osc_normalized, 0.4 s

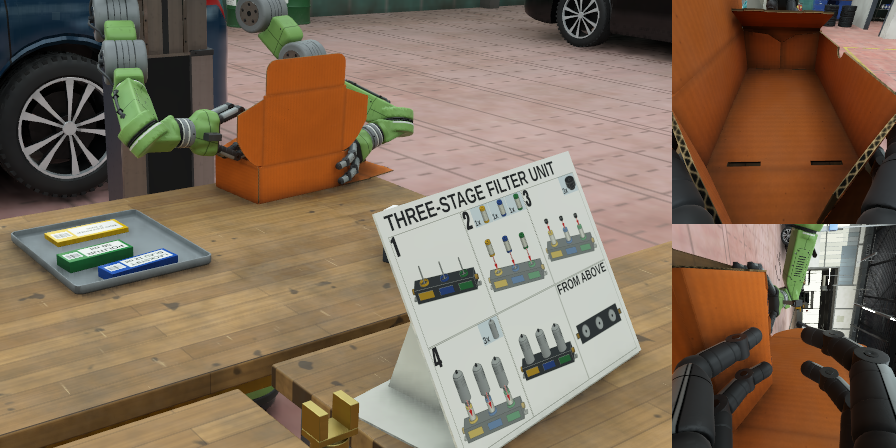R 506 -88 136, -8 99 -11, -1 11 99, 34, tips 19 -27 148, 18 23 146, -18 24 147, -18 -20 146. L 491 100 32, 5 -96 -28, -100 -5 1, 126, tips 18 85 138, 18 -82 139, -18 -81 140, -18 86 138. Base. Camera 2145 -1054 602, -76 56 -33, 58 81 3

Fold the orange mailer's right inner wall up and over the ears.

[0.001, 0.000, -0.002, 0.000, 0.000, 0.000, 0.42, -0.003, 0.016, -0.004, 0.000, 0.000, 0.000, 0.000, 0.000, 0.000, 0.000, -0.026, -0.004, 0.000, 0.000, 0.000, 0.000, 0.000, 0.000, -1.00, 0.000, 0.000, 0.000, 0.000, 0.000, 0.000, 0.006, 0.009, 0.007, 0.000, -0.007, 0.000, 0.000, 0.000, 0.000]
